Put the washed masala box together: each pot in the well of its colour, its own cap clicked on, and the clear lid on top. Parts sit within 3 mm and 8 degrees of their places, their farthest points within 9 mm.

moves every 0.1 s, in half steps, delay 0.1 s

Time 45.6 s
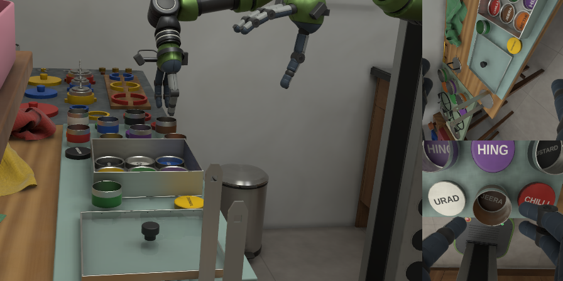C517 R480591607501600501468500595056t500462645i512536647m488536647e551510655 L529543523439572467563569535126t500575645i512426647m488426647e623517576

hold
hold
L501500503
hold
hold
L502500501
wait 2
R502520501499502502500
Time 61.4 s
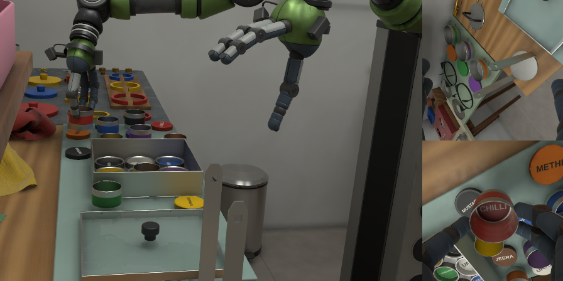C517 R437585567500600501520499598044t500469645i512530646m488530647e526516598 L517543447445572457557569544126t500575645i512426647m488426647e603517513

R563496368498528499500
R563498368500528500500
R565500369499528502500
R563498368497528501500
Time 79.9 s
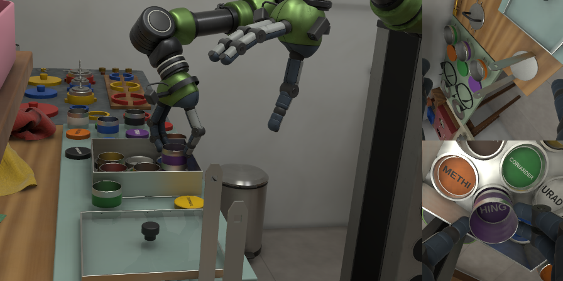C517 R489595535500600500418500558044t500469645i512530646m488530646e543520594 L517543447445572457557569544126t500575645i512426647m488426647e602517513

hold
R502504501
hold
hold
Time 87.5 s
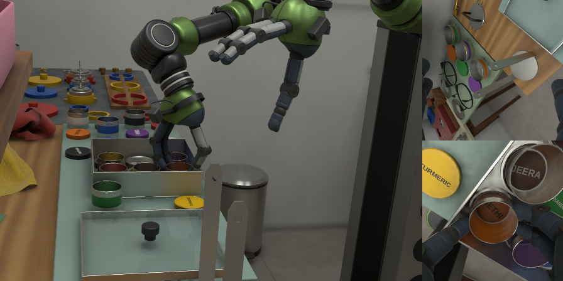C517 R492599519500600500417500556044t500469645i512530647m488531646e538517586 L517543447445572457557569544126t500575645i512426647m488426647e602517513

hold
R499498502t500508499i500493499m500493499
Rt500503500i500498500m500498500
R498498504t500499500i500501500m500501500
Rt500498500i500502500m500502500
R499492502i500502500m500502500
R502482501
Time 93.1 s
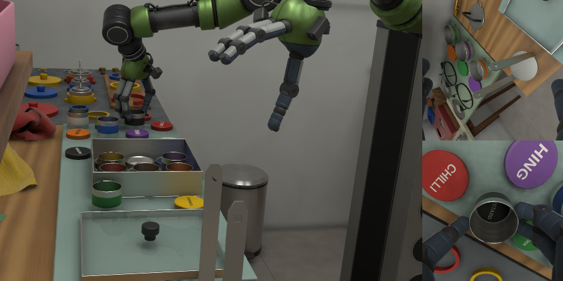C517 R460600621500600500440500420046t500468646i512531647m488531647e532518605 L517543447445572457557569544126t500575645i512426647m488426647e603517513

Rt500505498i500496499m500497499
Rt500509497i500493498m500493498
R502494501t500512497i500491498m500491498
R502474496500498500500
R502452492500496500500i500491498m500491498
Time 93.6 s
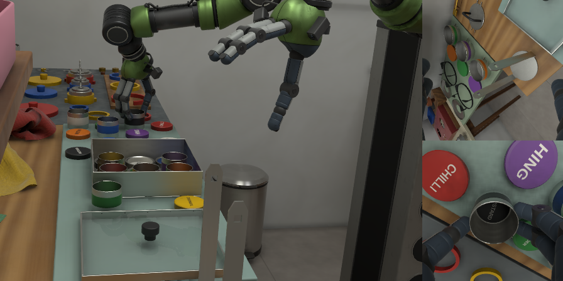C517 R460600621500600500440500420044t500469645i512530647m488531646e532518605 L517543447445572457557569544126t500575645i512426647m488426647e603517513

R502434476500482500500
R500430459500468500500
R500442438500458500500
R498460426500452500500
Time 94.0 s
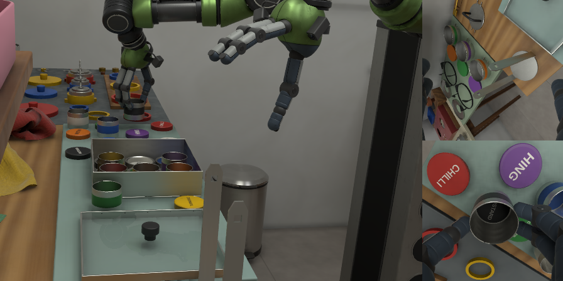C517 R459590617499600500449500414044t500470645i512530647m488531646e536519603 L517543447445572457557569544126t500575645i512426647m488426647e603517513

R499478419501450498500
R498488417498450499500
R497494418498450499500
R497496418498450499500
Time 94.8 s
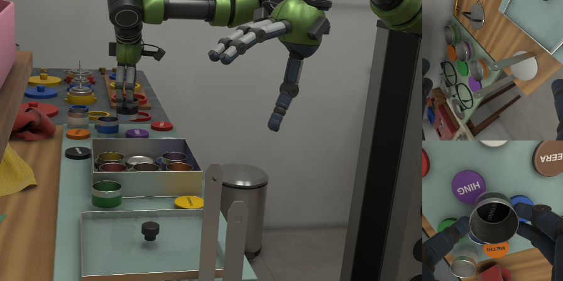C517 R458586592500600500499500400044t500470645i512530647m488531646e540520599 L517543447445572457557569544126t500575645i512426647m488426647e603517513

R497498423499450502500
R497498423497450501500
R499496424498450499500
R498496421500450500500
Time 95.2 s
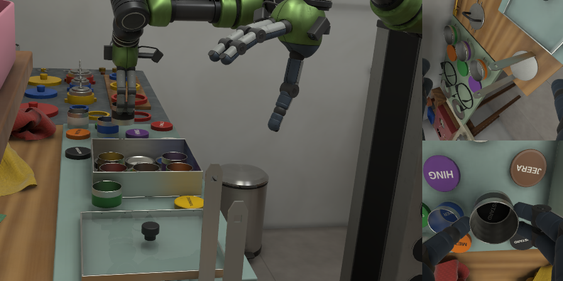C517 R457585579500600500528500404044t500470645i512530647m488531646e540519597 L517543447445572457557569544126t500575645i512426647m488426647e603517513

R498496421500450500500
R497496418499450502500
R497496418497450501500
R496496416497450501500
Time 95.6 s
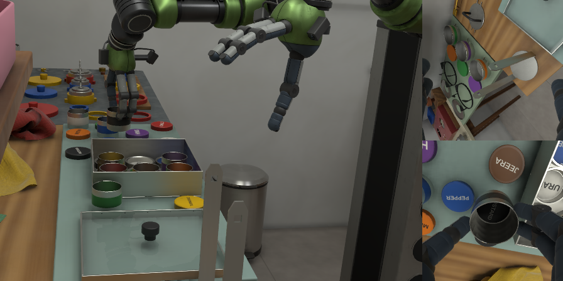C517 R456585565500600501556500417044t500470645i512530647m488531646e539519593 L517543447445572457557569544126t500575645i512426647m488426647e603517513

R497496414500450500500
R497496414500452500500
R499496424500460500500
R499496440497470501500
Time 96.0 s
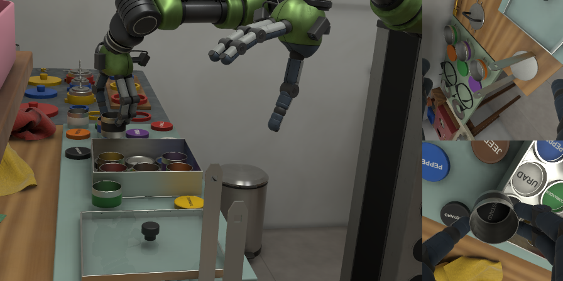C517 R455584551500600501577500436044t500470645i512530647m488531646e537518589 L517543447445572457557569544126t500575645i512426647m488426647e603517513

R501498464497482501500
R501498482
hold
hold
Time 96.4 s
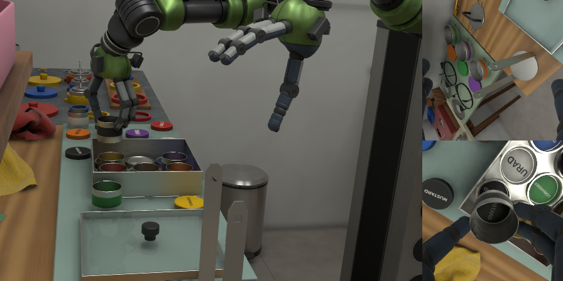C517 R455584545500600500583500444044t500470645i512530647m488531646e537518588 L517543447445572457557569544126t500575645i512426647m488426647e603517513

hold
R503522504
R503546506
R503562506502500501500
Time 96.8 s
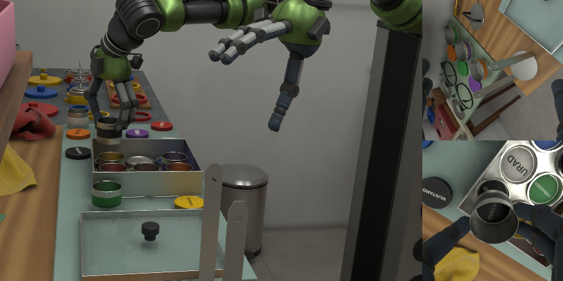C517 R455586545500600500583500445044t500470645i512530647m488531646e537518588 L517543447445572457557569544126t500575645i512426647m488426647e603517513

R503564504
R502556501
R502544501
R502526501
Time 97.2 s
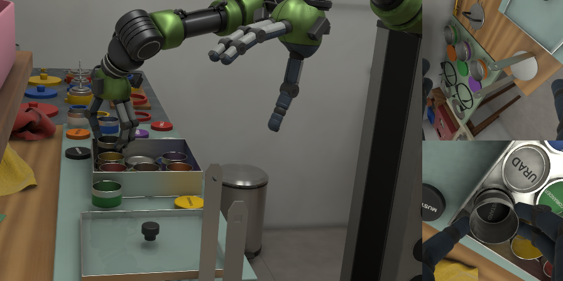C517 R455597545500600501583500445044t500470645i512530647m488531646e535517586 L517543447445572457557569544126t500575645i512426647m488426647e603517513

hold
hold
hold
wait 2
R503500504
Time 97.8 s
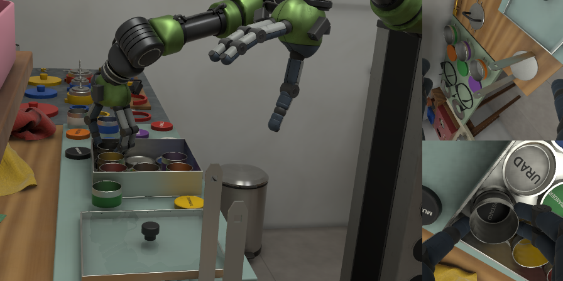C517 R455599545500600501583501445044t500470645i512530647m488531646e534517586 L517543447445572457557569544126t500575645i512426647m488426647e603517513

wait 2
Rt500505499i500495499m500495499
R504500502t500499500i500499500m500499500
Rt500498500i500502500m500501500
R504498500t500498500i500503500m500503500
R502492501i500502500m500502500
R502482501t500499500
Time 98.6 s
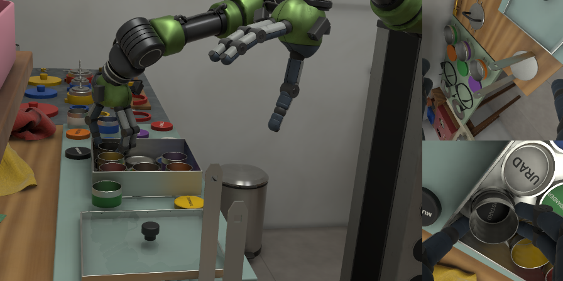C517 R455599545500600501583501445048t500467645i512532647m488533646e535517586 L517543447445572457557569544126t500575645i512426647m488426647e603517513

R502468501t500499500m500499500
R500458504
R493464521
R483478543500498500500t500499500
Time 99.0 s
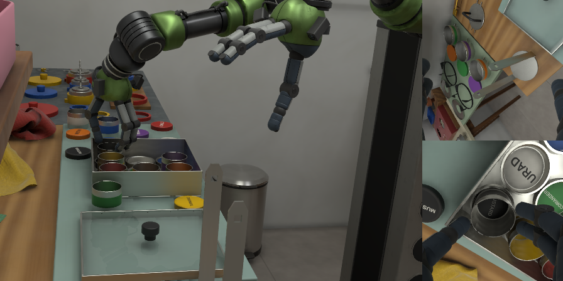C517 R455594545500600500583500444049t500467645i512533647m488533646e536517588 L517543447445572457557569544126t500575645i512426647m488426647e603517513

R468490574m500501500
R456496597
R449496613
R447498621500498500500
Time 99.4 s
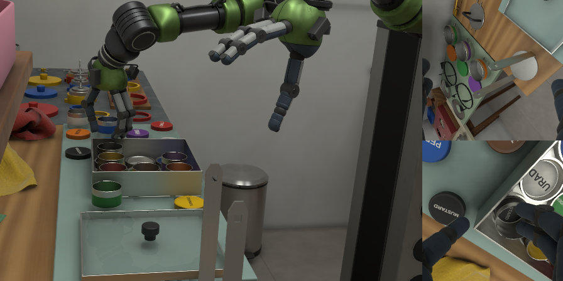C517 R450592557500600500584500445050t500466645i512533647m488533646e536518592 L517543447445572457557569544126t500575645i512426647m488426647e603517513

R446498623
R446496623500498500500
R446496623
R446496623
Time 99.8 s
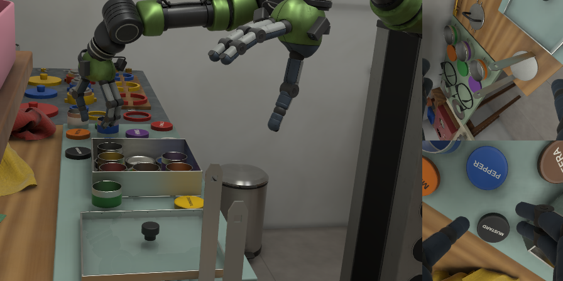C517 R441592577501600500584499446050t500466645i512533647m488534646e534518597 L517543447445572457557569544126t500575645i512426647m488426647e603517513

R446498623
R446498623502498501500
R446498623
R449496618
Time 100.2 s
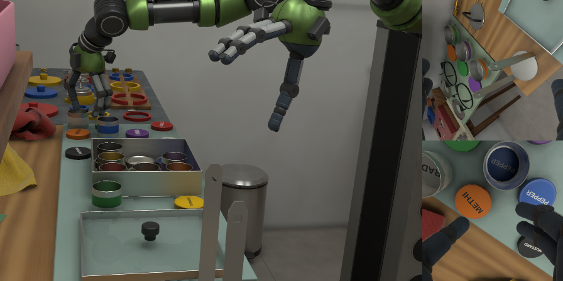C517 R432592597501600500585499447050t500466645i512533647m488534646e529517600 L517543447445572457557569544126t500575645i512426647m488426647e603517513

R456496601
R466496577
R481498547
R492498523
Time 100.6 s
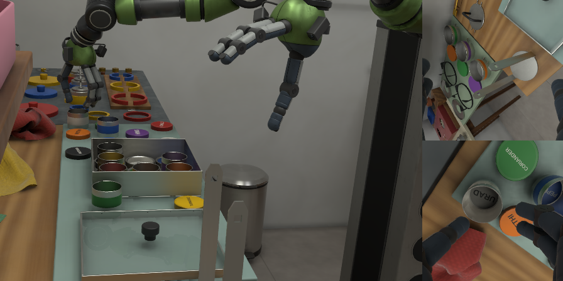C517 R425592613501600500585499447050t500466645i512533647m488534646e523515604 L517543447445572457557569544126t500575645i512426647m488426647e603517513

hold
hold
hold
hold
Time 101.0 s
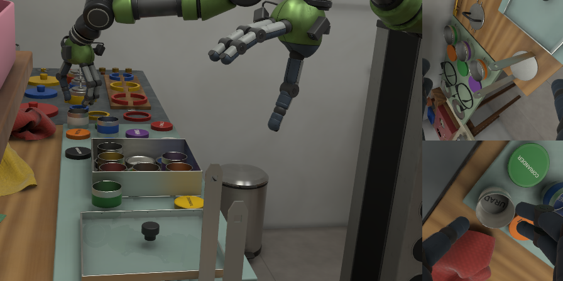C517 R424592614501600500585499447050t500466645i512533647m488534646e523515604 L517543447445572457557569544126t500575645i512426647m488426647e603517513

hold
R503498499
R502498496
hold
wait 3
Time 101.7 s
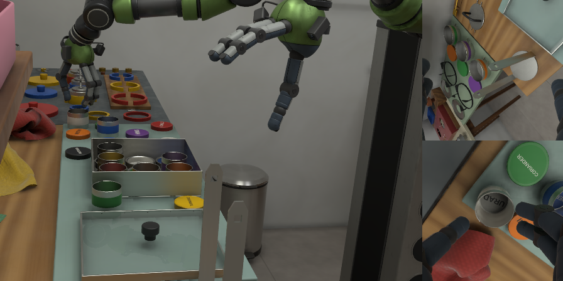C517 R424592614501600500585500447050t500466645i512533647m488534646e523515604 L517543447445572457557569544126t500575645i512426647m488426647e603517513

R503518499499498502500t500497500i500504500m500503500
R504536497
R505546498
R504542497
R503528499
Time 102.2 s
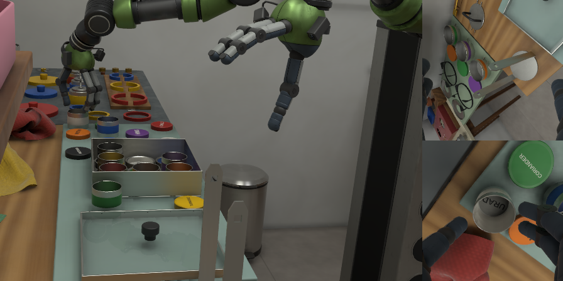C517 R424597614500600500585500448056t500463645i512536647m488536646e521514604 L517543447445572457557569544126t500575645i512426647m488426647e603517513

hold
hold
hold
hold
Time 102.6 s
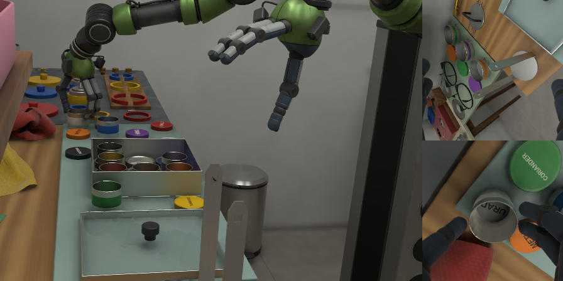C517 R424600614500600500585500448056t500463645i512536647m488536646e521514604 L517543447445572457557569544126t500575645i512426647m488426647e603517513

R503498499t500505500i500495500m500495500
hold
Ri500495500m500495500
Rt500504500i500495500m500495500
Rt500500501i500495500m500495500
Rt500501500i500499500m500499500
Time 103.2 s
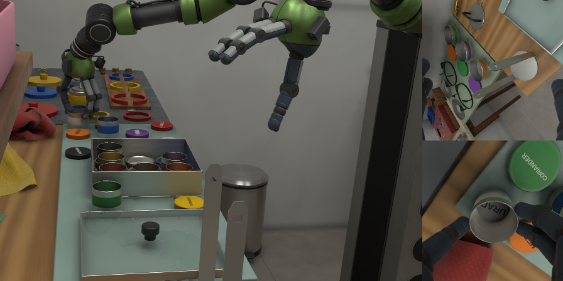C517 R424600614500600500585500448047t500467646i512531647m488531647e521514604 L517543447445572457557569544126t500575645i512426647m488426647e603517513

Rt500506499i500497499m500498499
Rt500511498i500495499m500495499
Rt500512497i500492498m500492498
hold
R508490502i500490498m500490498
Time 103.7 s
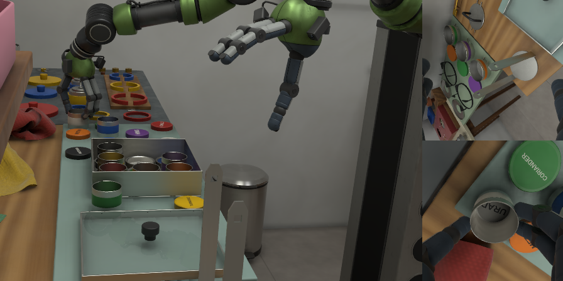C517 R424600614500600500585500448044t500469645i512531647m488531646e521514604 L517543447445572457557569544126t500575645i512426647m488426647e603517513

R518474505
R537458511
R562446520
R585442528
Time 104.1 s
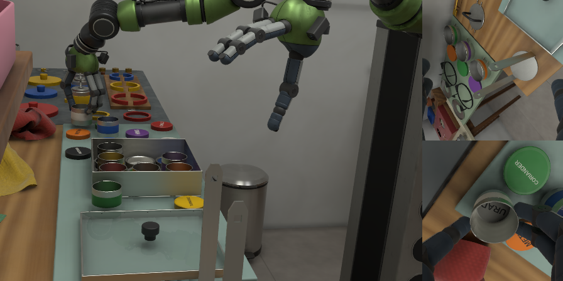C517 R429595615500600500585500448044t500469645i512530647m488531646e528517605 L517543447445572457557569544126t500575645i512426647m488426647e603517513

R598442533
R604444535
R604448535
R595454531
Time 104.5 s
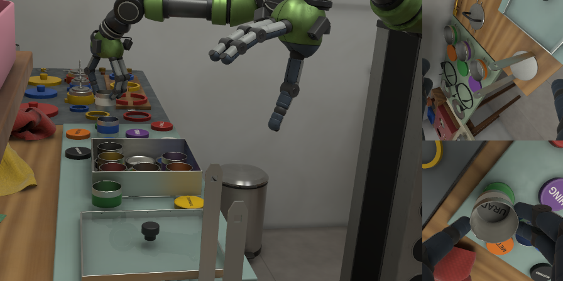C517 R443587620500600500585500448044t500469645i512530647m488531646e541520605 L517543447445572457557570544126t500575645i512426647m488426647e603517513

R578462525
R555472516
R531484510
hold
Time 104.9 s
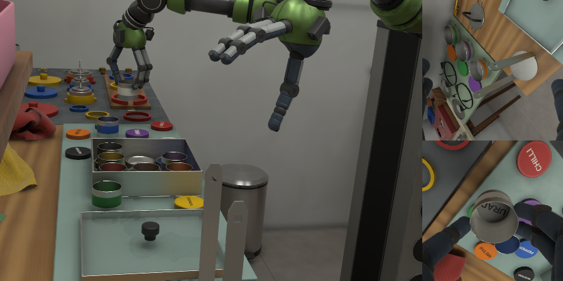C517 R455581624500600500585500448044t500469645i512530647m488531646e556521604 L517543447445572457557569544126t500575645i512426647m488426647e602517513

hold
hold
hold
hold
B500502500
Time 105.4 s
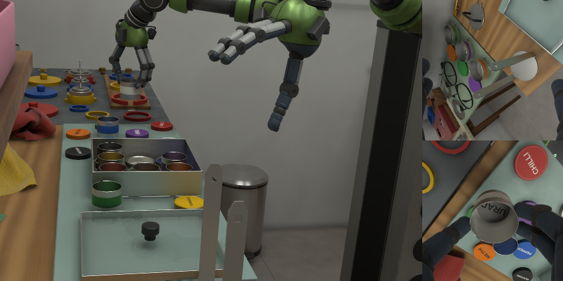C517 R455580624500600500585500448044t500469645i512530647m488531646e556521604 L517543447445572457557569544126t500575645i512426647m488426647e602517513

B500510500
B500521500
B501532500
B501541500
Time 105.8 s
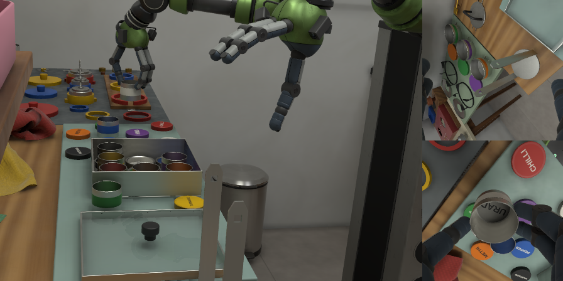C517 R456581619500600499585499448044t500469645i512530647m488531646e558521596 L518542443446572457557570543126t500575645i512426647m488426647e604517505

B501550500
B501556500
B501560500
B501562500
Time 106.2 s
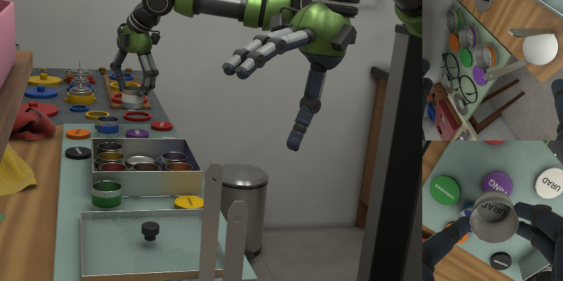C517 R461580596500600500585500448044t500469645i512530647m488531646e562521573 L522543419445572457557569544126t500575645i512426647m488426647e608517482

B501563500
B502562500
B502559500
B501554501
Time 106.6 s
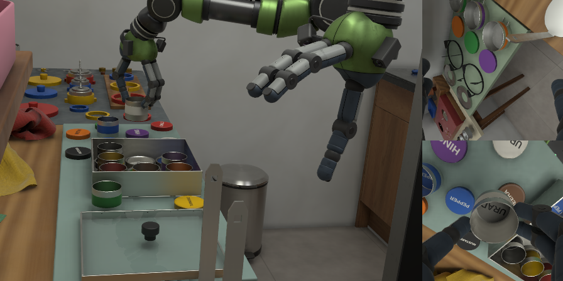C517 R466580569500600500585500448044t500469645i512530647m488531646e567521547 L528543392445572457557569544126t500575645i512426647m488426647e613517456

B500547501
B501539500
B501529500
B500519500
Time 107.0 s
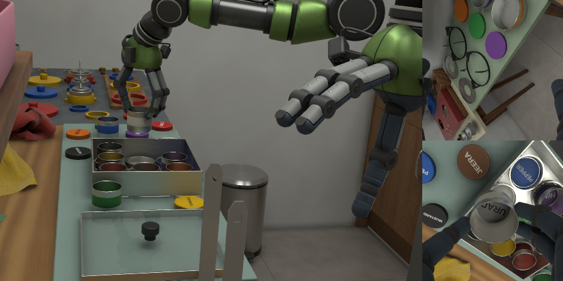C517 R470580549500600500585500448044t500469645i512530647m488531646e570521529 L532543372445572457557569544126t500575645i512426647m488426647e617517438

hold
hold
R502500505
hold
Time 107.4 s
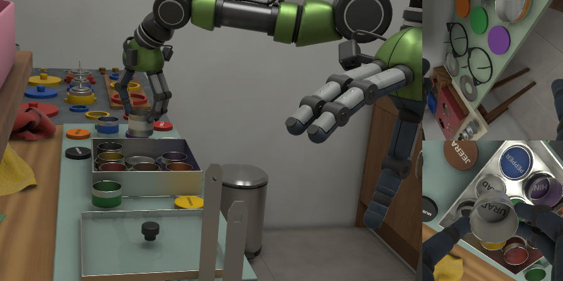C517 R470580547500600500585500448044t500469645i512530647m488531646e571521528 L532543370445572457557569544126t500575645i512426647m488426647e618517437

hold
hold
R506504494
R507514495
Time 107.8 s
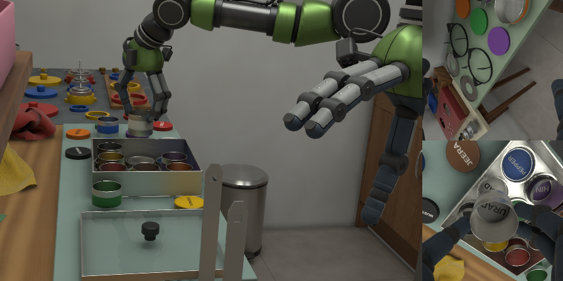C517 R470580547500600500585500448044t500469645i512530647m488531646e571521528 L532543370446572457557569544126t500575645i512426647m488426647e617517437

R507520495
R507522495
R506514497500502500500
R505508498
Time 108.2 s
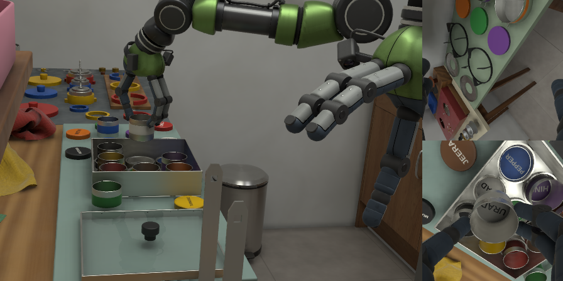C517 R471584546500600500585500448044t500469645i512530647m488531646e572521528 L532543370445572457557569544126t500575645i512426647m488426647e617517437

hold
hold
hold
hold
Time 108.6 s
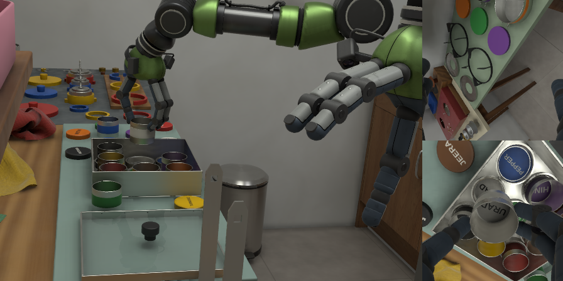C517 R471584546500600500585500447044t500469645i512530647m488531646e572521528 L532543370445572457557569544126t500575645i512426647m488426647e617517437

hold
hold
R502498501
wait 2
R499520511
R496542516
R496560516
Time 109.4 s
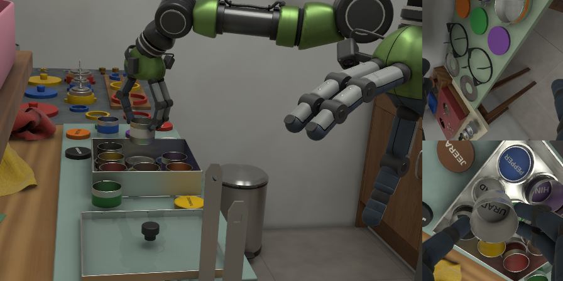C517 R471585547500600500585500447044t500469645i512530647m488531646e572521528 L532543370445572457557569544126t500575645i512426647m488426647e617517437

R499566511
R500558504
R502546501
R503528499
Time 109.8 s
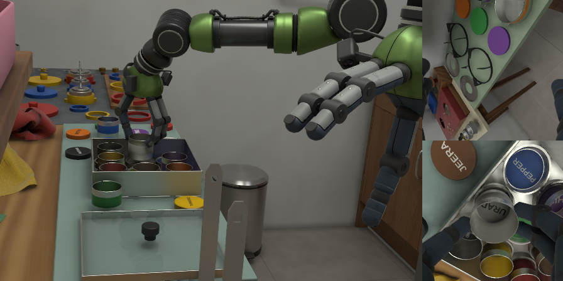C517 R470596549500600500585500447044t500469645i512530647m488531646e569521528 L532543370445572457557569544126t500575645i512426647m488426647e617517437

hold
R503504499502500501500
hold
hold
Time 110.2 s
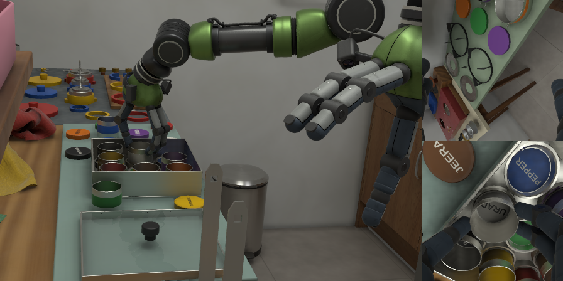C517 R471599549500600500585500447044t500469645i512530647m488531646e568521528 L532543370445572457557569544126t500575645i512426647m488426647e617517437

hold
R504498500t500505499i500495499m500495499
R505498498t500499500i500499500m500499500
Rt500499500i500502500m500502500
Rt500498500i500503500m500503500
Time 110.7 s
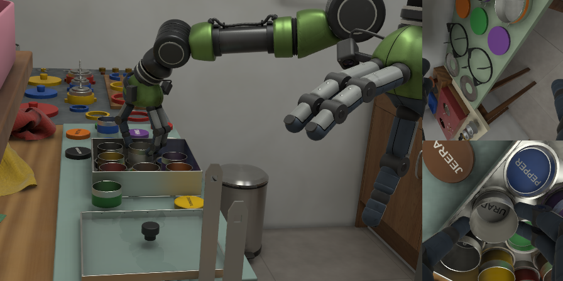C517 R471599548500600501585500447046t500468645i512531647m488531646e569521528 L532543370445572457557569544126t500575645i512426647m488426647e617517437

R503490499t500499500i500502500m500502500
R503482499
R503466499
R502458496
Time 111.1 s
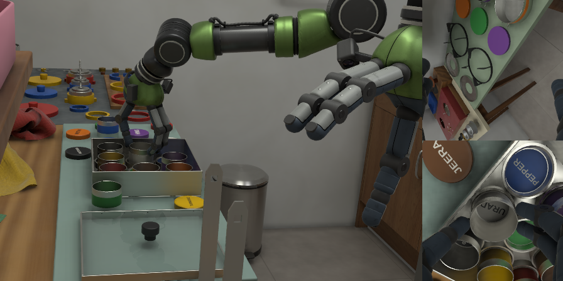C517 R471598548500600501585500447049t500466645i512533647m488533646e569521528 L532543370445572457557569544126t500575645i512426647m488426647e617517437

R499464477
R493478450
R486490417t500499500
R483494390
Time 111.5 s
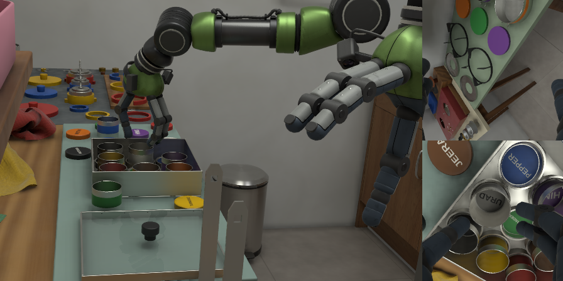C517 R471592545500600501585500447049t500466645i512533647m488533646e570521528 L532543370445572457557569544126t500575645i512426647m488426647e617517437

R481496373498500499500
R480496366
R479498363
R479498363
